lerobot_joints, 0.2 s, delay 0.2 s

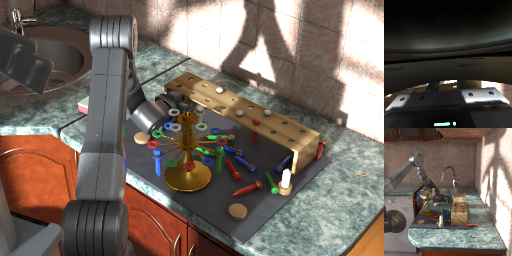R joints -20 62 78 44 -43 152, 775 97 45, 96 -16 -25, 16 99 -1, 36. Torso joints 496. Base. Camera -538 -454 996, 74 30 -60, 38 -92 0
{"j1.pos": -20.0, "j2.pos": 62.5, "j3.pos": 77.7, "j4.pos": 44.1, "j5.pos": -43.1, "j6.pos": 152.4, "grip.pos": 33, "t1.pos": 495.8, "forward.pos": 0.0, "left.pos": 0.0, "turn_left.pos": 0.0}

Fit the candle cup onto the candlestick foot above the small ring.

{"j1.pos": -22.8, "j2.pos": 60.0, "j3.pos": 85.6, "j4.pos": 43.8, "j5.pos": -48.2, "j6.pos": 155.9, "grip.pos": 0, "t1.pos": 495.9, "forward.pos": 0.0, "left.pos": 0.0, "turn_left.pos": 0.0}
